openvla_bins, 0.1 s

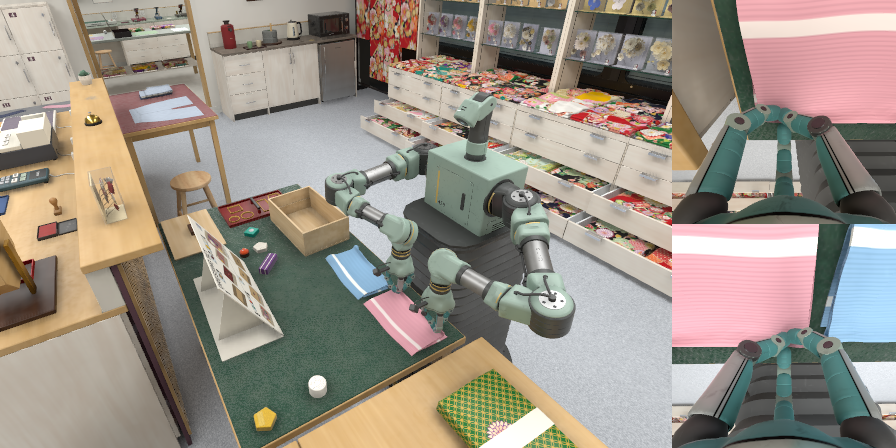R 208 221 1374, 3 84 55, 2 -55 84, 4, tips 0 1 146, 8 7 148, -15 9 142. L 296 306 1238, 3 84 54, -86 -26 44, 3, tips 0 0 146, 7 -8 147, -16 -9 142. Base. Camera 972, -4 -84 -55

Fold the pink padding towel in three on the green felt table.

128 128 128 128 128 128 15 128 128 128 128 128 128 128 128 128 128 128 128 128 128 128 14 128 128 128 128 128 128 128 128 128 128 128 128
